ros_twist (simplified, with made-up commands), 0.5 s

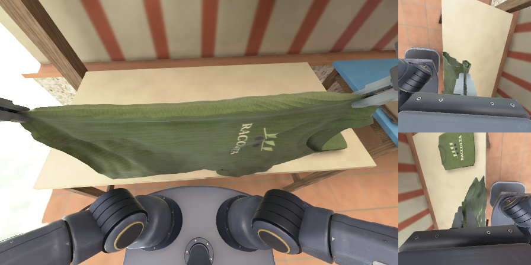R 241 -293 518, 40 3 -92, -91 -6 -40, 6. L 202 310 518, 40 2 -92, 91 6 40, 4. Base. Camera 37 0 732, 52 0 -85, 1 -100 0

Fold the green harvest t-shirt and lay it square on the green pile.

right_twist: {linear: {x: -0.026, y: 0.003, z: -0.109}, angular: {x: -0.02, y: 0.26, z: 0.00}}
right_gripper: {position: 0.007}
left_twist: {linear: {x: -0.030, y: 0.004, z: -0.109}, angular: {x: 0.00, y: 0.27, z: 0.00}}
left_gripper: {position: 0.005}
cmd_vel: {linear: {x: 0.000, y: 0.000}, angular: {z: 0.000}}
